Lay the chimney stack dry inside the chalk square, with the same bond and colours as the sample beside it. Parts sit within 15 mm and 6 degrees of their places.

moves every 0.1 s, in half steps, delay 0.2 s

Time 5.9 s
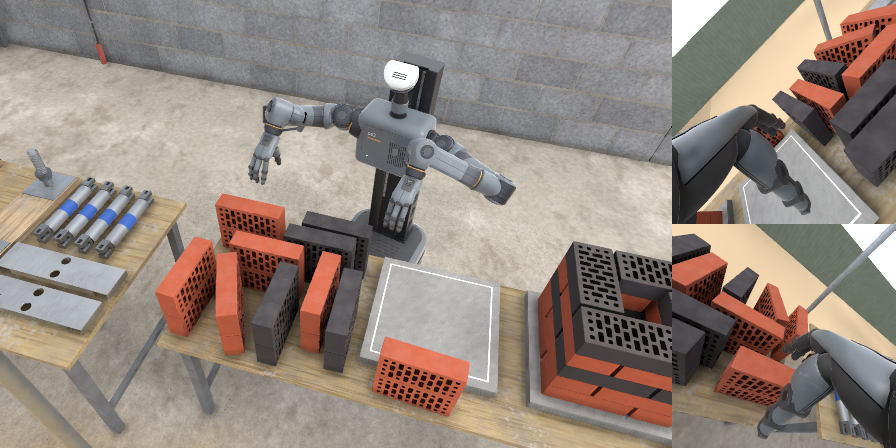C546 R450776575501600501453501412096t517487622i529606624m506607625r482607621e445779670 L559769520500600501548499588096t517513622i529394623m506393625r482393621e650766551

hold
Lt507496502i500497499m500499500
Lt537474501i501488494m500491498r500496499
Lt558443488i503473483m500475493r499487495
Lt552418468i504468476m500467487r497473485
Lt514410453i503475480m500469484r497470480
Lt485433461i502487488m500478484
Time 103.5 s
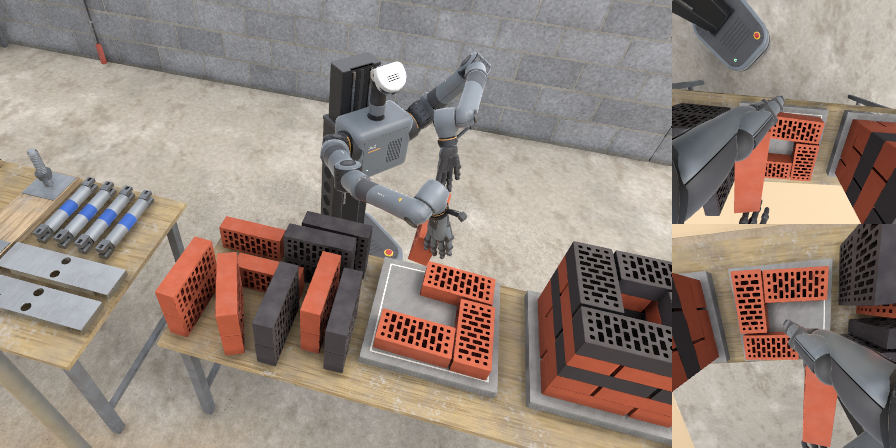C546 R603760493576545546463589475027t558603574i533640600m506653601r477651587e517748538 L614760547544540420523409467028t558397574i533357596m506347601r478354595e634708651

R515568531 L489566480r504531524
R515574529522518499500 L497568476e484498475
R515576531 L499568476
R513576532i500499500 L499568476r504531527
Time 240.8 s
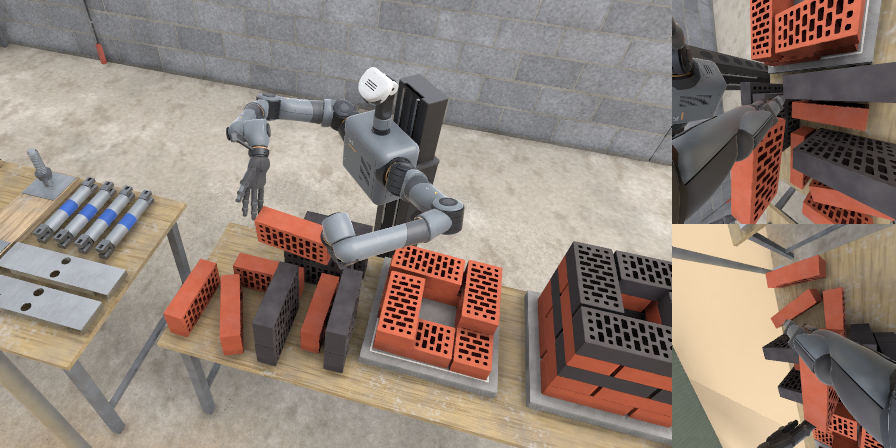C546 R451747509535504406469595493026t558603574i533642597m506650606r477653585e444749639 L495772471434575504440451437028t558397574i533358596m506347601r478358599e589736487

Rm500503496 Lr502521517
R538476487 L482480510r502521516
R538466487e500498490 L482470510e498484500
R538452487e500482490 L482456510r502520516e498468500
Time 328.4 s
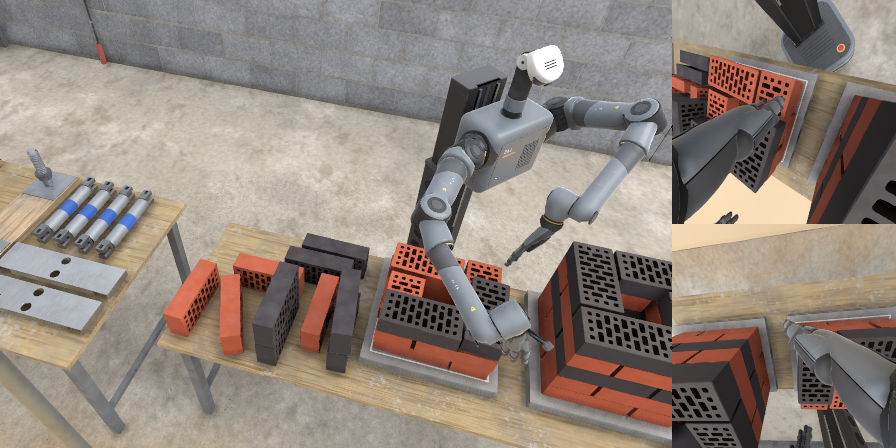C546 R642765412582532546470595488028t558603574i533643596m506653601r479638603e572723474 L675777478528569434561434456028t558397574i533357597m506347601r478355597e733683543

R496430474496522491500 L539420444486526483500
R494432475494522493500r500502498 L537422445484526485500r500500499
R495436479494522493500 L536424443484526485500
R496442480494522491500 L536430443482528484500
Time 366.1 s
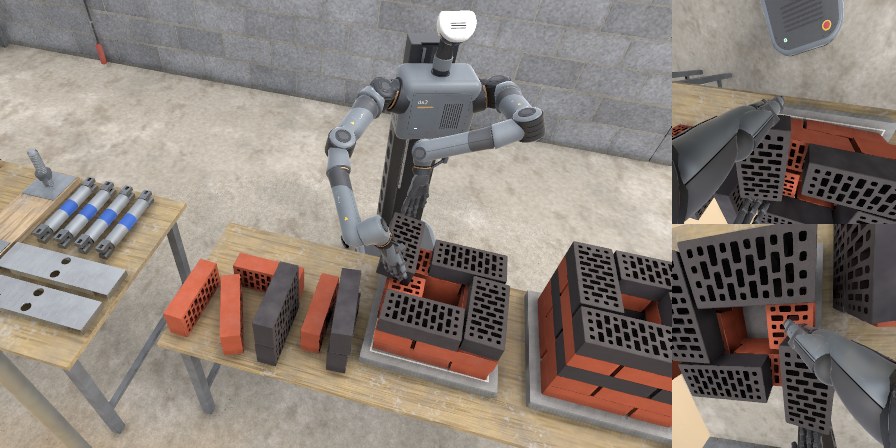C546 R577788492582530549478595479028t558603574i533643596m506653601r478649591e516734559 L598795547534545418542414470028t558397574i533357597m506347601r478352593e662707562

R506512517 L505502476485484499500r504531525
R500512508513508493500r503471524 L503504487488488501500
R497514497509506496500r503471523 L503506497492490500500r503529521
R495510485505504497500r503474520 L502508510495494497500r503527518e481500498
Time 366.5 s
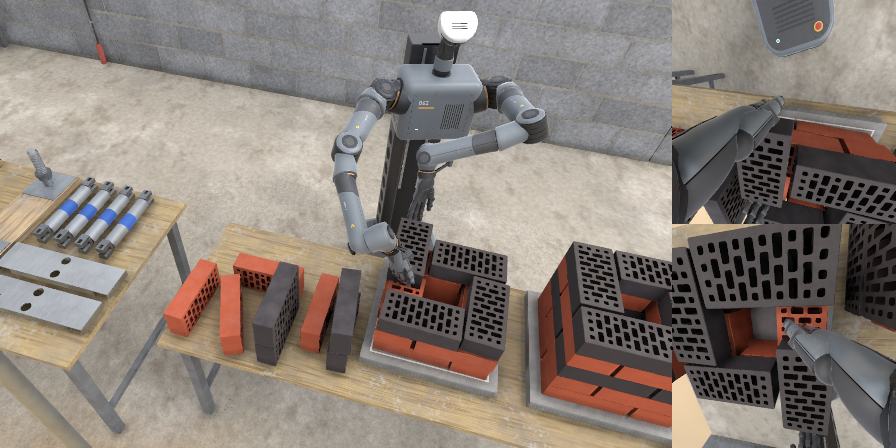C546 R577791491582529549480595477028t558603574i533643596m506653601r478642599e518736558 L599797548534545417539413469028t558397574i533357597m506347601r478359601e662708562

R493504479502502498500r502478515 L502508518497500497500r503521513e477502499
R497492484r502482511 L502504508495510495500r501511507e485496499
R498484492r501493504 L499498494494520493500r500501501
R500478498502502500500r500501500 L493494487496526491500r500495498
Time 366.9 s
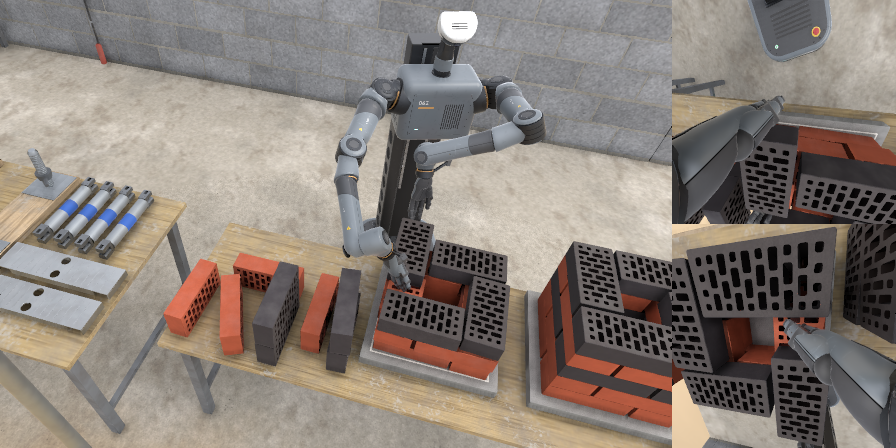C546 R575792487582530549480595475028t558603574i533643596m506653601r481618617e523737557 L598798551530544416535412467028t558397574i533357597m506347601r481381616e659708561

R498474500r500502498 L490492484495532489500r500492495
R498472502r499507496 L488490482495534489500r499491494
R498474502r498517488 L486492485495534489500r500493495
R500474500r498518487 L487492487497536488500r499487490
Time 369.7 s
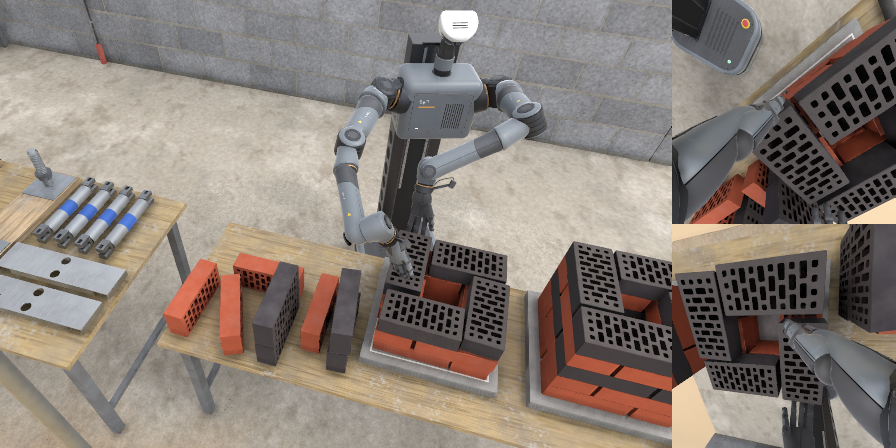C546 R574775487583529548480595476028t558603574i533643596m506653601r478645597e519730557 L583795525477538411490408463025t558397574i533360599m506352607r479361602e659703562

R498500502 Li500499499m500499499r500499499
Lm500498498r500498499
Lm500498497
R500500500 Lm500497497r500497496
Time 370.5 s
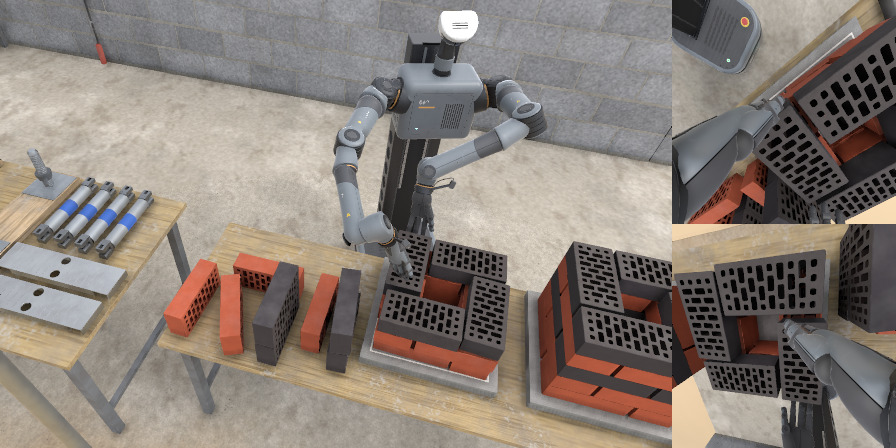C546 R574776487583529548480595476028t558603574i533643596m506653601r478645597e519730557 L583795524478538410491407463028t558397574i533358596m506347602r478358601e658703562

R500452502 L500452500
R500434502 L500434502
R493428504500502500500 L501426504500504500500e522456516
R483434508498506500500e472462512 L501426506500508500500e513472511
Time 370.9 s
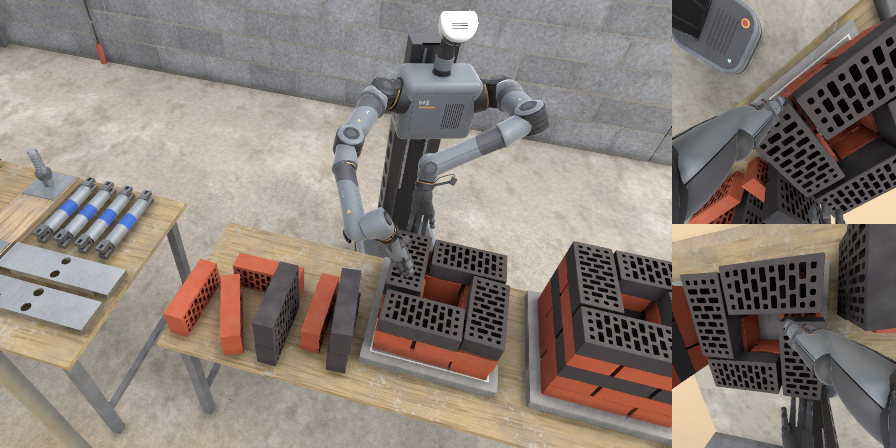C546 R574766487583529548480595476028t558603574i533643596m506653601r478645597e518725557 L583785524478538410491407463028t558397574i533358596m506347602r478358601e661698564

R466450512497510503500 L503438505500512500500e528468516
R448476516497514503500 L504456507500516498500
R431500522497518503500 L501474506500522498500
R416520527495522505500 L498488500500526498500
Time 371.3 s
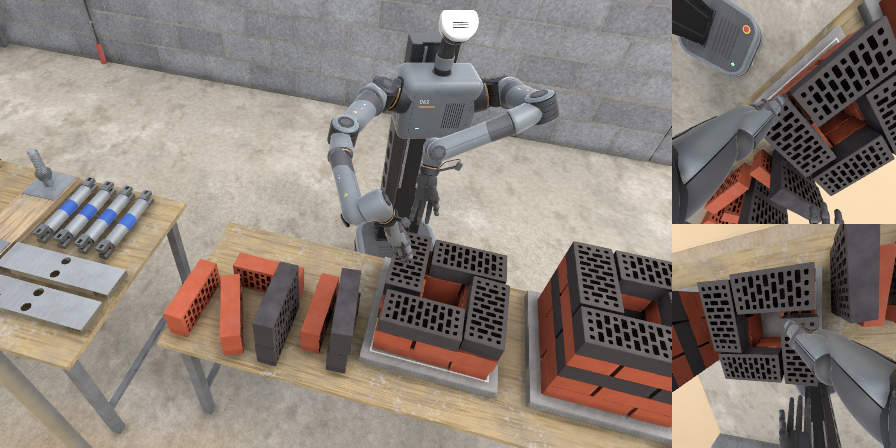C546 R567756489586532541477594476028t558603574i533643596m506653601r478644597e509719562 L584772526470538413487408464028t558397574i533358596m506347602r478358601e667691567

R410530530497524505500 L495500495500526498500
R411532532497522505500e437490565 L492504490500526498500
R414532536497520505500e447486563 L489504486500524498500
R416532537499520504500e453484566 L486502483498524498500
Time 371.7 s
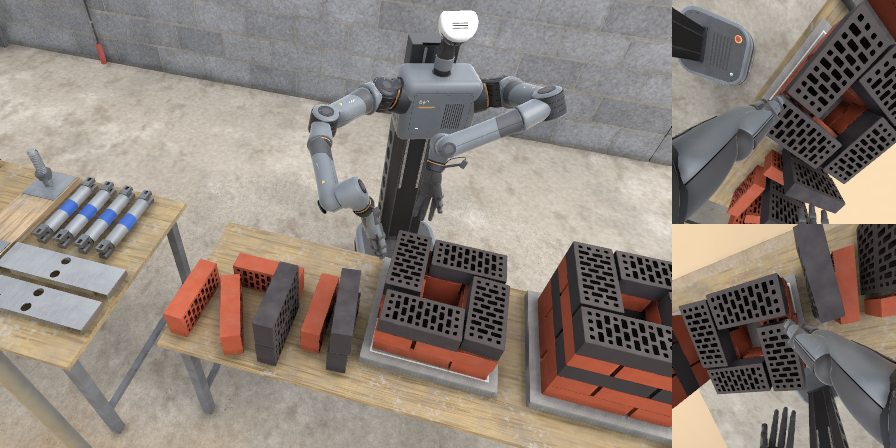C546 R548761495590536525469593478028t558603574i533643596m506653601r478644597e492718576 L582771525454539420479408467028t558397574i533358596m506347602r478358601e673692568

R418530539501518504500 L482502482498522498500
R424524537501516504500 L480502482498520498500
R438522534501514504500 L480502484498516500500
R455516527500510502500 L483500487498512500500
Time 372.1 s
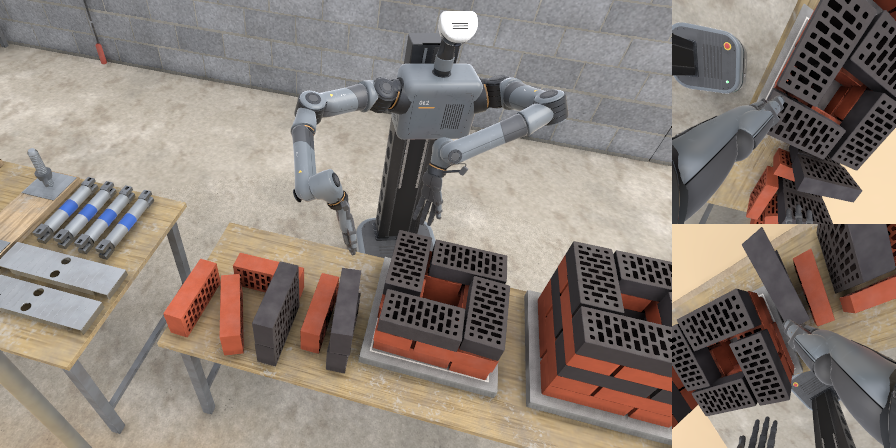C546 R532767502591538513464592482028t558603574i533643596m506653601r478644597e483714590 L578771522443539428473408472028t558397574i533358596m506347602r478358601e673695567

R473510516 L490500492498508500500
R489504507500502502500
hold
R502498500500500500500
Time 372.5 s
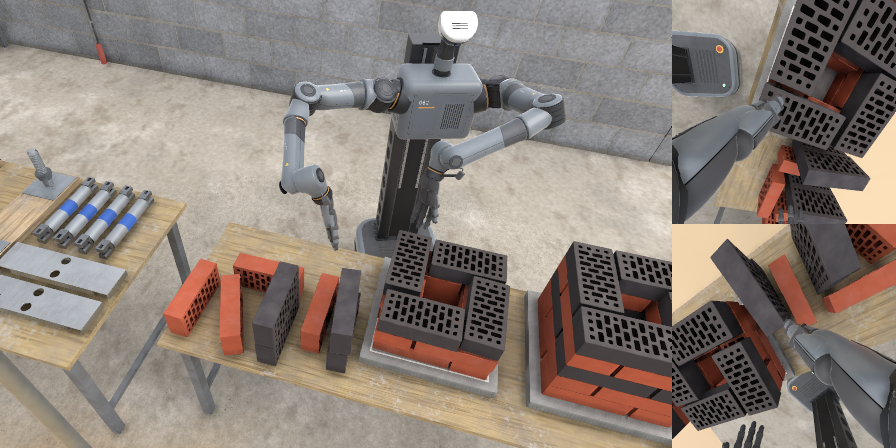C546 R523771506591540507462591484028t558603574i533643596m506653601r478644597e481713596 L575772520437538432471407476028t558397574i533358596m506347602r478358601e673697566

hold
hold
hold
hold
R500500502 L498500500
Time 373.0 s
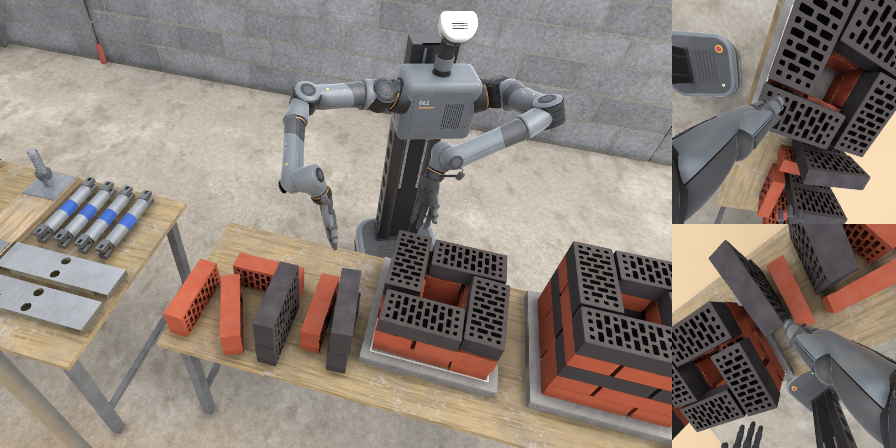C546 R524770506591540507462591484028t558603574i533643596m506653601r478644597e481713596 L575772520437537432471407476028t558397574i533358596m506347602r478358601e673697566

L496500501
hold
hold
R500500500
L502500500 B500500499
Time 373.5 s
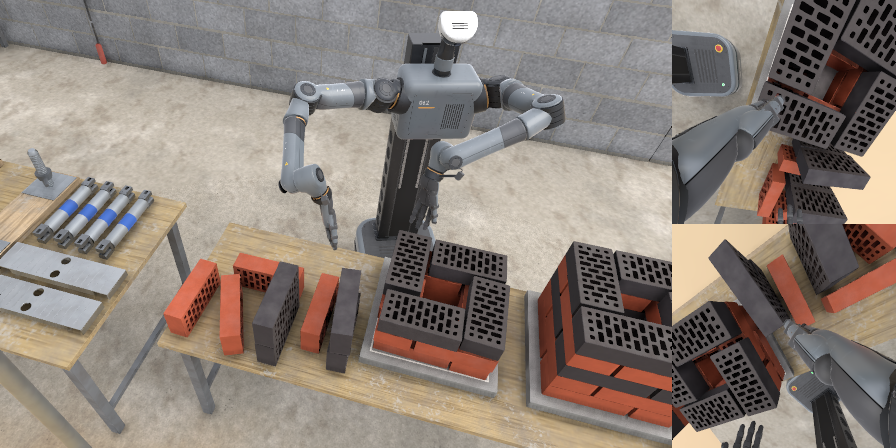C546 R524770506591540507462591484028t558603574i533643596m506653601r478644597e481713596 L574772520437537432471407476028t558397574i533358596m506347602r478358601e672697566

R502500500 B500500492
B500500479
R498500500 L498500502 B500500463
R495500503 B500500450
R493500504 L495498503 B500500440
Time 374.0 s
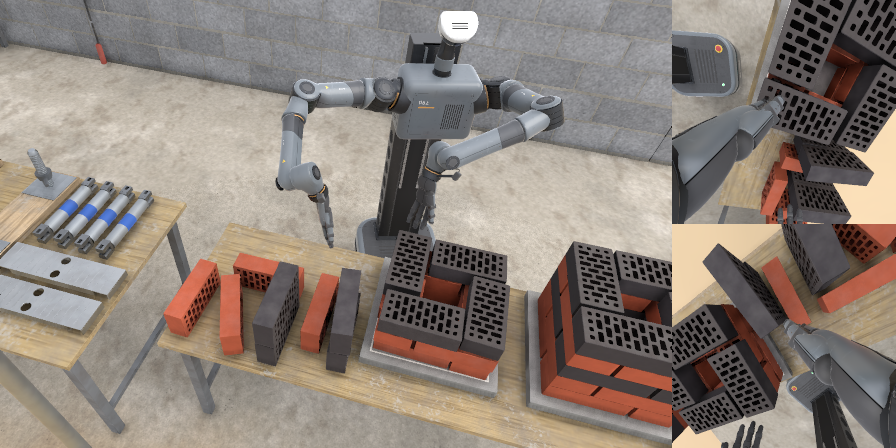C546 R514770512592540500460591487028t558603574i533643596m506653601r478644597e478713602 L565772522432537437470407478028t558397574i533358596m506347602r478358600e668697562

B500500433
L498500500 B500500428
B500500426
B500500427
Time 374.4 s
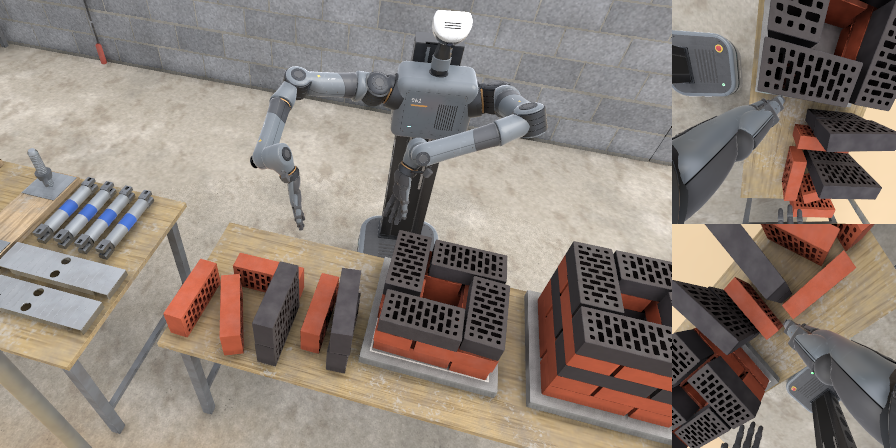C546 R490771530590540484459591494028t558603574i533643596m506653601r478644597e471713627 L542772530422537450466407483028t558397574i533358596m506347602r478358600e649697551

B500500432
B500500440
B500500451
L504498499 B500500463
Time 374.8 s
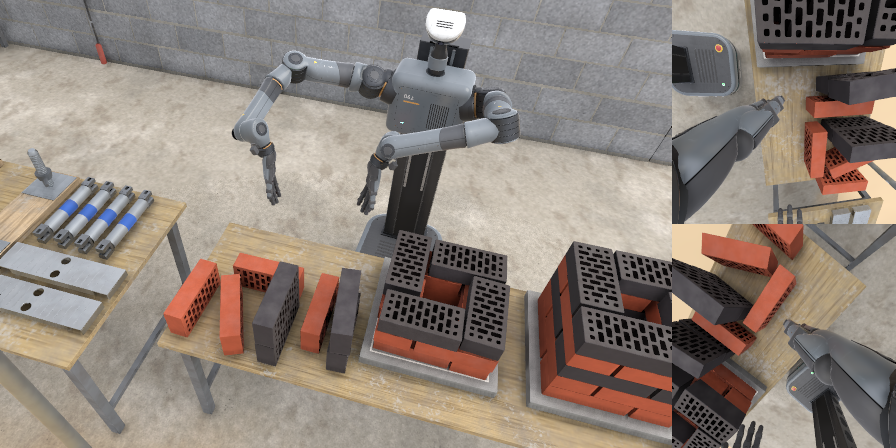C546 R467771556585540465459591503028t558603574i533643596m506653601r478644597e469713655 L518772545413538467463407491028t558397574i533358596m506347602r478358600e627697543

B500500477
R503500497 L503500497
R503500495 L503500497 B506500499
L503500497 B517500500
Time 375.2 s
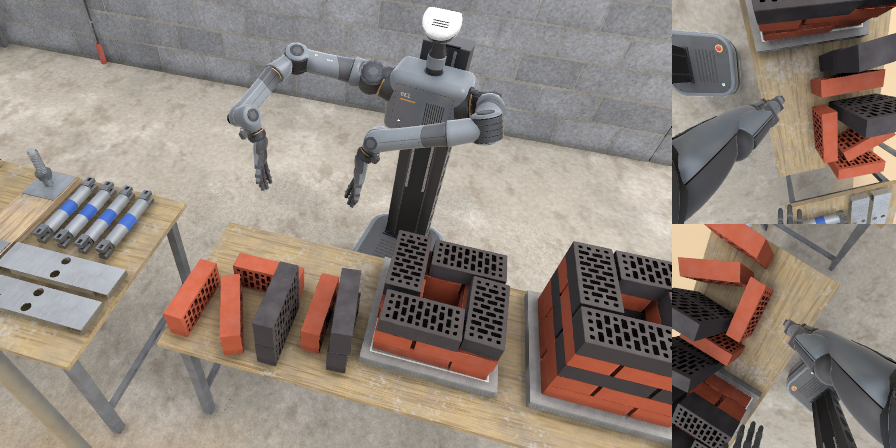C546 R460771567582540459459591506028t558603574i533643596m506653601r478644597e470713665 L511771552411537474463407494028t558397574i533358596m506347602r478358600e618697541

B530500498
B541500497
B550500495
B556500494
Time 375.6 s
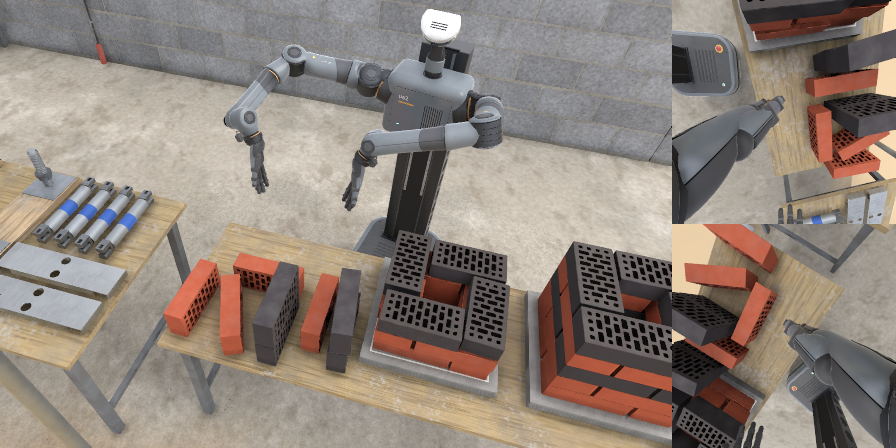C546 R454770554582540458459591506028t558603574i533643596m506653601r478644597e465713655 L504771539411537474463407494028t558397574i533358596m506347602r478358600e613697530

B560499493
B562499493
R500500500 B561499494
B558500496
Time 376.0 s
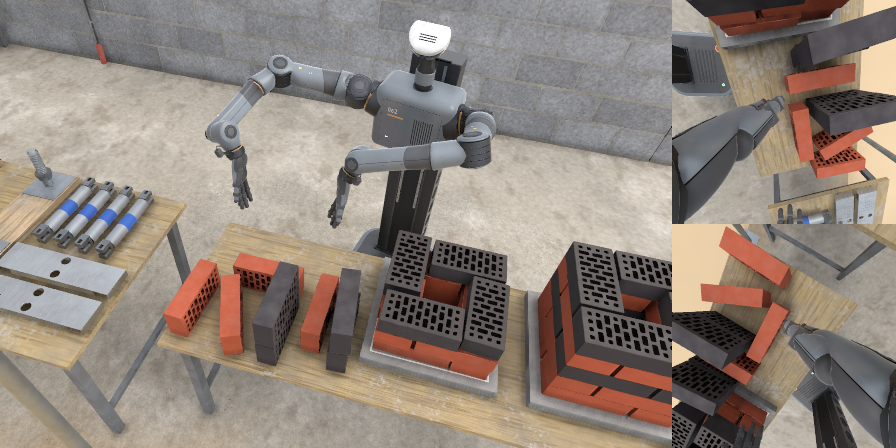C546 R440770533581540456459591507028t558603574i533643596m506653601r478644597e453713634 L490771517410537477463407495028t558397574i533358596m506347602r478358600e599697507

B552500496
B544500496
B534500496
B522500497
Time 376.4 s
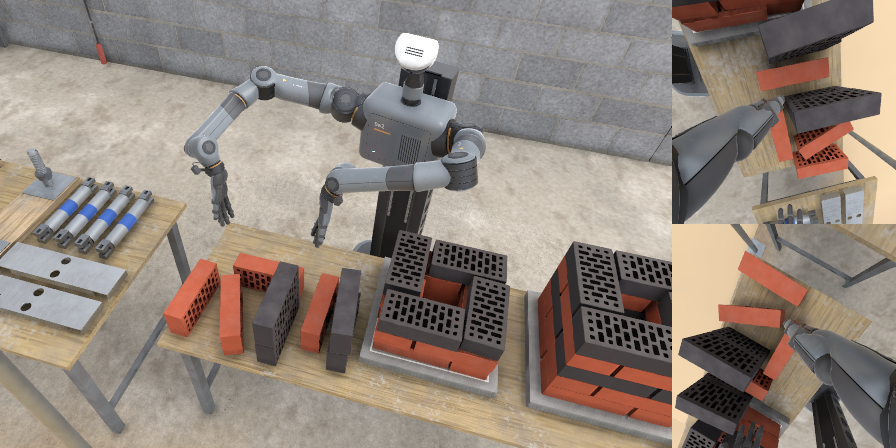C546 R429771516580540456459591508028t558603574i533643596m506653601r478644597e443713615 L479772500410538478463407495028t558397574i533358596m506347602r478358600e587697486

B510500498
hold
hold
hold
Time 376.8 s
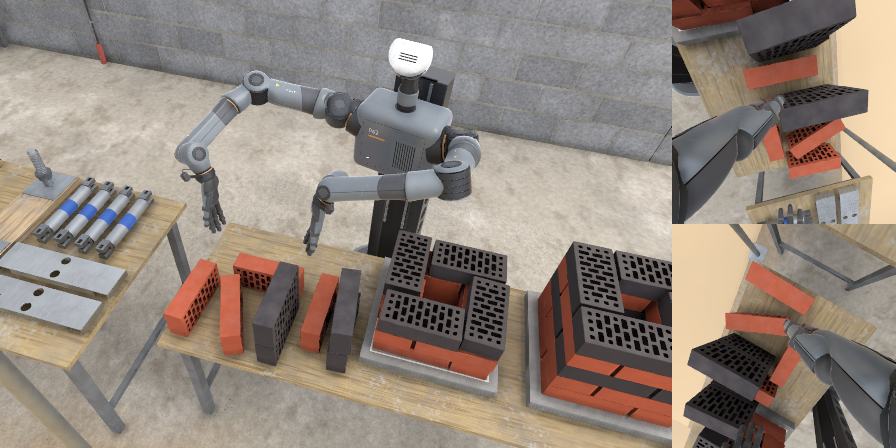C546 R426771513580540455459591508028t558603574i533643596m506653601r478644597e440713611 L476772496410537478463407495028t558397574i533358596m506347602r478358600e583697480

hold
hold
hold
hold
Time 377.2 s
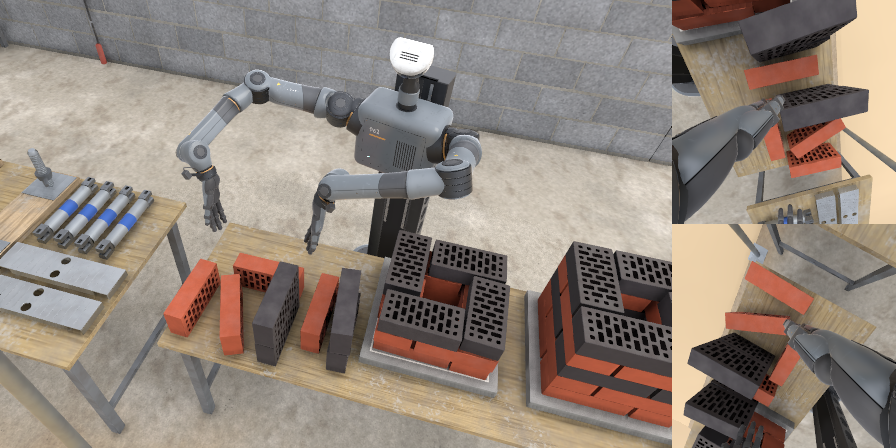C546 R426771513580540455459591508028t558603574i533643596m506653601r478644597e440713611 L476772496410537478463407495028t558397574i533358596m506347602r478358600e583697481

R502516500 L502516500
R499538496 L499538496
R499562494 L499562494
R499578494 L499578494
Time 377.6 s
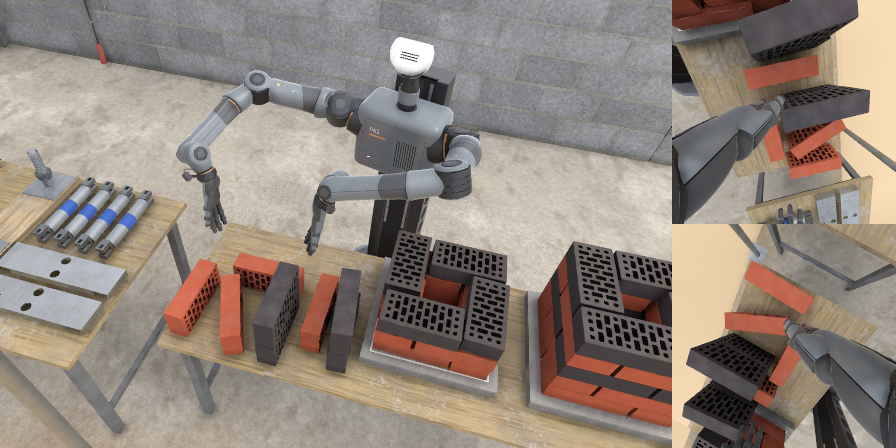C546 R427774512580540455459591508028t558603574i533643596m506653601r478644597e440715610 L476775496410537478463407495028t558397574i533358596m506347602r478358600e582699480

R500592498 L500592498
R500598500 L502598500
R500592500 L502594502e474546504
R500582500 L500582500e477544505
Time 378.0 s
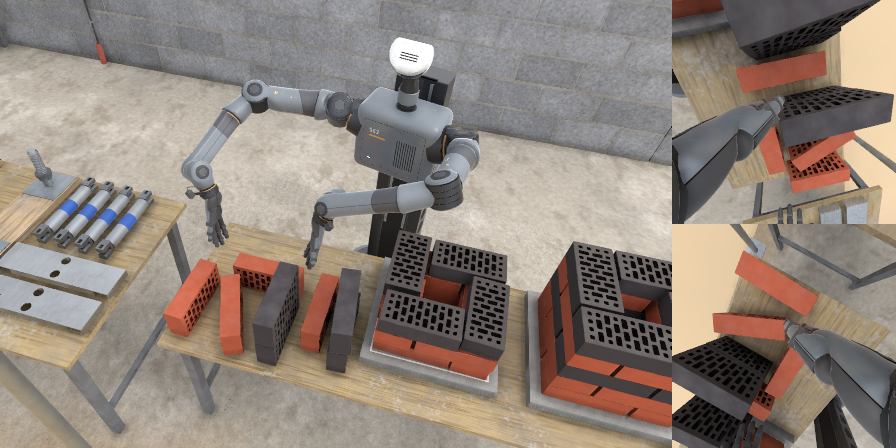C546 R426794512580540456459591508028t558603574i533643596m506653601r478644597e439722606 L476795495410537478463407495028t558397574i533358596m506347602r478358600e578709480

R500566500 L500566500e479534507
R500548500 L502548502e485526505
R500524500 L502522502e494518501
hold
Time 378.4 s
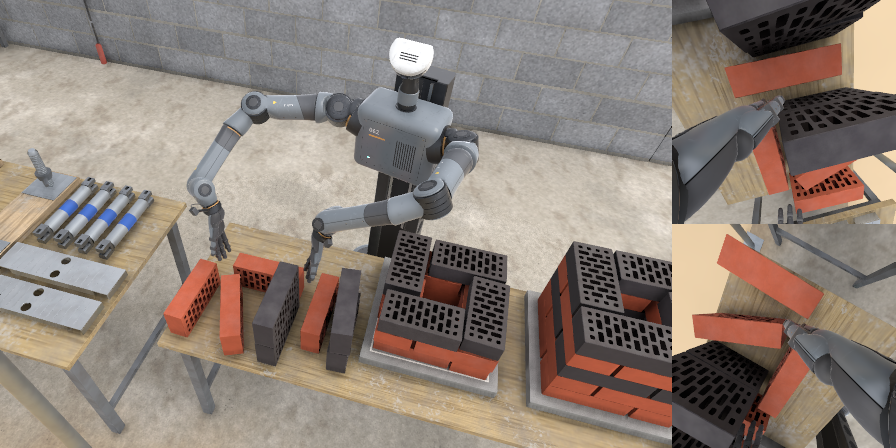C546 R426809512580540456459591508028t558603574i533643596m506653601r478644597e439730603 L476810495410537478463407496028t558397574i533358596m506347602r478358600e573717481

L502500498
hold
R500496500 L500496500
R500482500 L500482500
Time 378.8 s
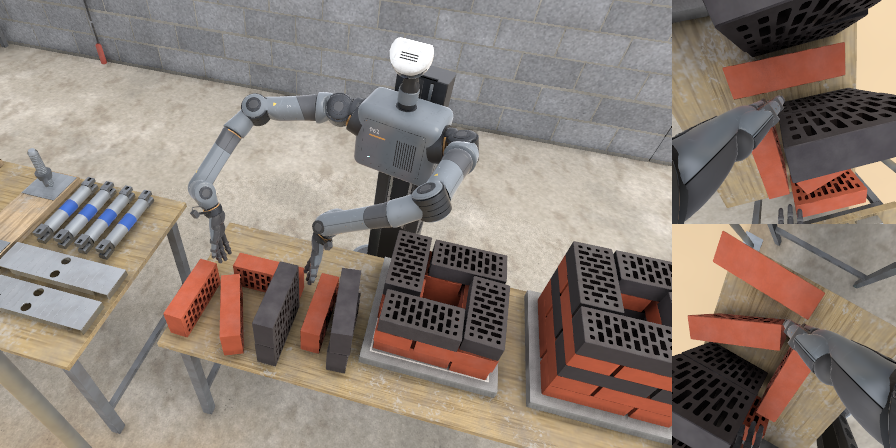C546 R426810512580540455459591508028t558603574i533643596m506653601r478644597e439730603 L476811495410537478463407495028t558397574i533358596m506347602r478358600e573718481

R500466500 L500464500
R502446502 L500446502
R502430502 L501430504
R500416500 L500416500e522450497
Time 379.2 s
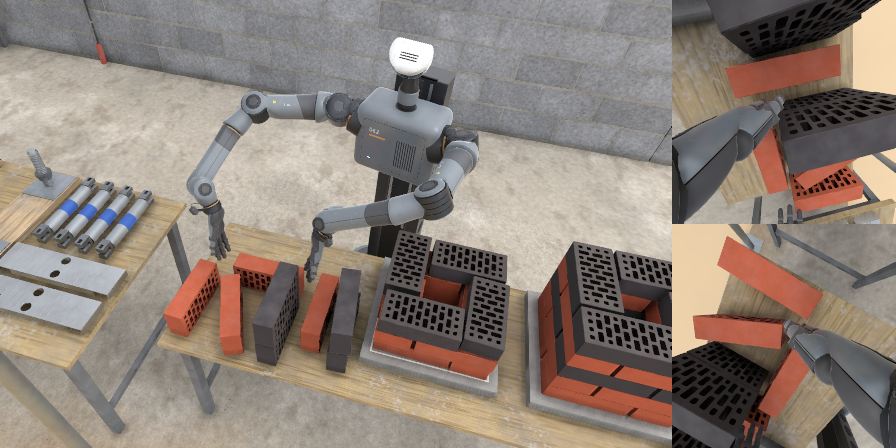C546 R426803512580540455459591508028t558603574i533643596m506653601r478644597e439727605 L476804495410537478463407495028t558397574i533358596m506347602r478358600e575714480

R500410500 L500410500e521444501
R500410498 L500410498
R497414495498498500500 L496414493498500500500
R490428482492498502500 L488428482492500502500
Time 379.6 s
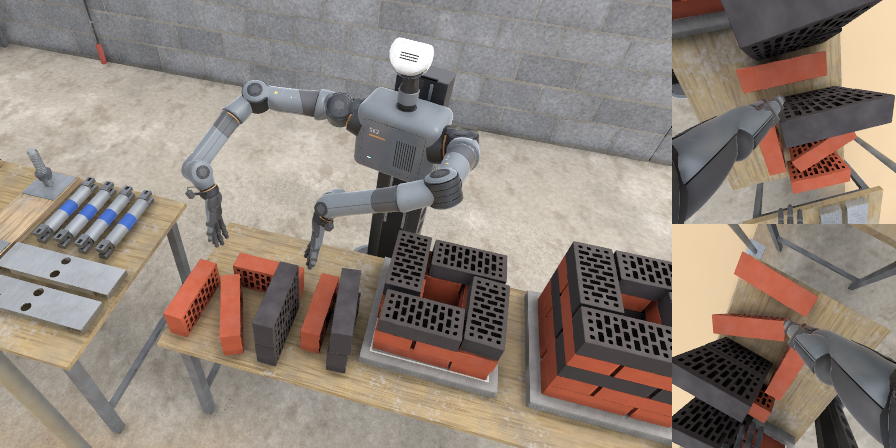C546 R426784512580540455459591508028t558603574i533643596m506653601r478644597e439719608 L476785495410538478463407495028t558397574i533358596m506347602r478358600e580703480

R483446469488500503500e499488486 L480444467489500505500
R474464457484500502500 L474464457485500505500
R471482451482500504500 L471480451482500504500
R474494457484500503500 L473490455484500503500
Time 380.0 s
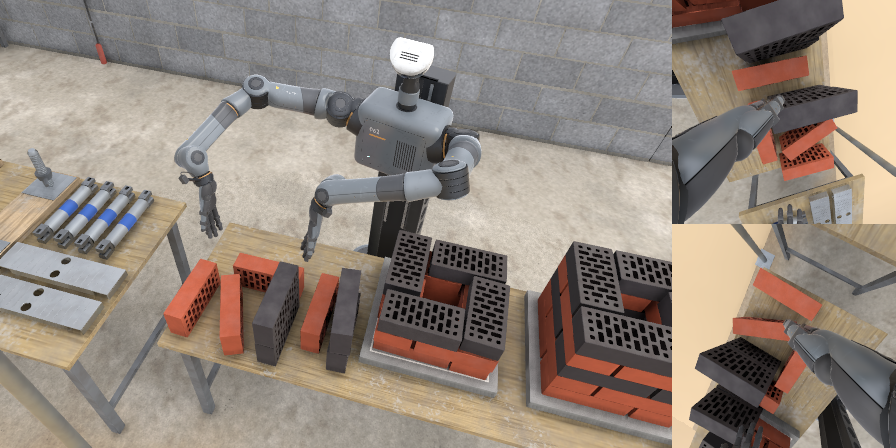C546 R423771505579538452457590501028t558603574i533643596m506653601r478644597e439716606 L473772489409534475465406503028t558397574i533358596m506347602r478357600e581698481

R480498467488500503500 L480496466488500503500
R490500484 L490498482
R499498494
Lr500498497
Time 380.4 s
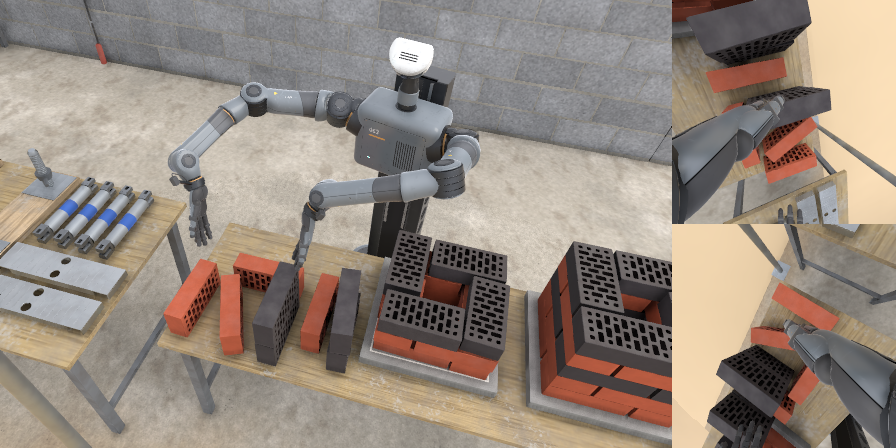C546 R418770498579535450456589493028t558603574i533643596m506653601r478644597e438720601 L468770481409530473466407511028t558397574i533358596m506347602r478357599e579698482

hold
B499500500
B490500500
R500500502 B475500500
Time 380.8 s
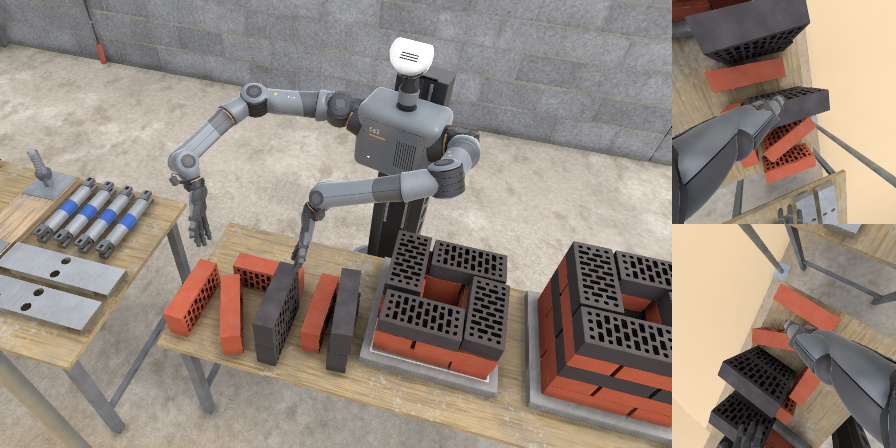C546 R418770498579535449456589493028t558603574i533643596m506653601r478644597e439719601 L468770481409530473466406511028t558397574i533358596m506347602r478358600e579698482

L504496507498500502500 B462500500
Lr500497497 B458500500
B463500500
L502496500r500497496 B477500500
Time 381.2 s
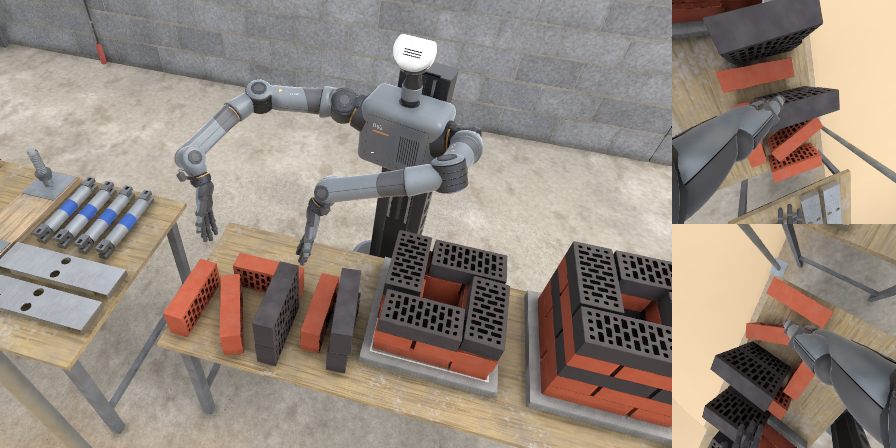C546 R425770510579535450456589493028t558603574i533643596m506653601r478644597e445719613 L475771494408529473467406511028t558397574i533358596m506347602r478358600e586698494

Lr500498497
Lr500499499
Lr500501500
Lr500501501
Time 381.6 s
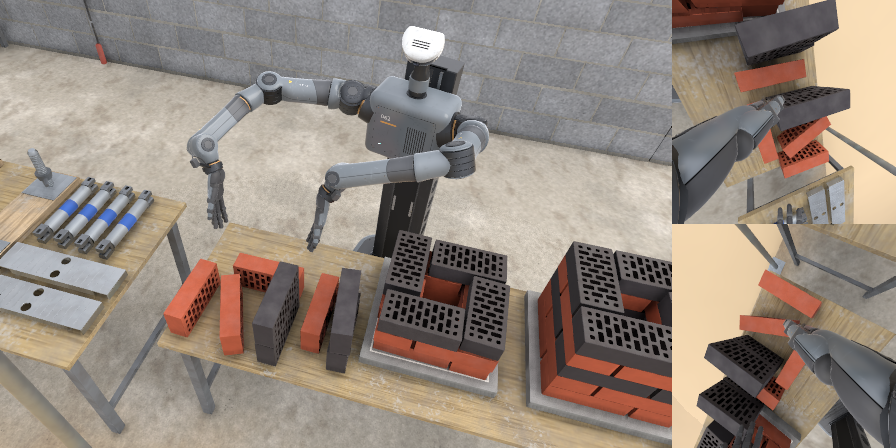C546 R427771515579535450456589493028t558603574i533643596m506653601r478644597e448719618 L477771498408529473467406511028t558397574i533358596m506347602r478354596e589698500

L507492511
hold
hold
R497504495500500500500
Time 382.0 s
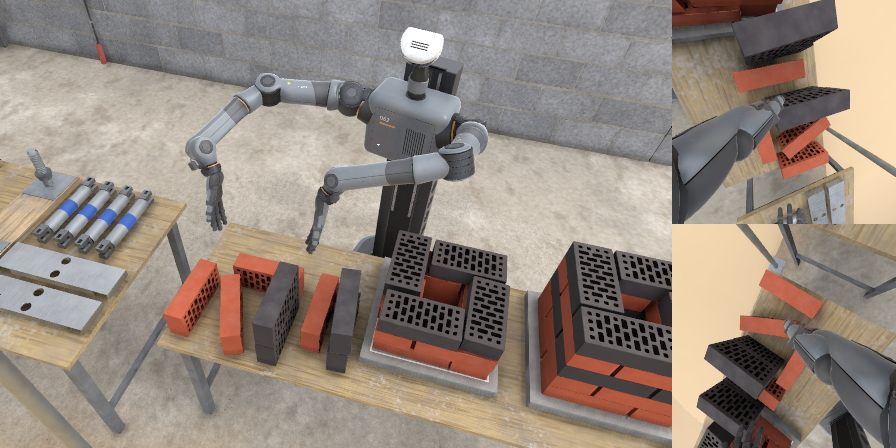C546 R428770516579535449455589493028t558603574i533643596m506653601r478644597e448719618 L478770499408529472467406511028t558397574i533358596m506347602r478355597e589698500

hold
hold
R503516503 L503516503
R500540500 L500540500
